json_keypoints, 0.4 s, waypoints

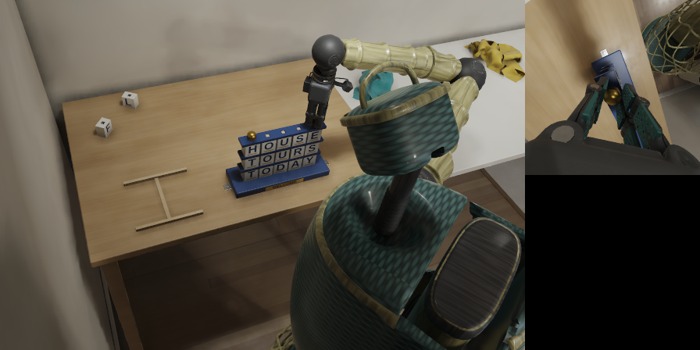R 424 -380 219, 0 0 -100, -30 95 0, 25. Base. Camera -58 623 1178, 36 -56 -75, -80 -60 6
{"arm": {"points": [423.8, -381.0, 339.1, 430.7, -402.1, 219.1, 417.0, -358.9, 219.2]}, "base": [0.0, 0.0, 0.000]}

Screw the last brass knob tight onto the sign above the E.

{"arm": {"points": [424.7, -381.6, 338.8, 416.1, -395.5, 218.7, 433.7, -366.6, 218.8]}}
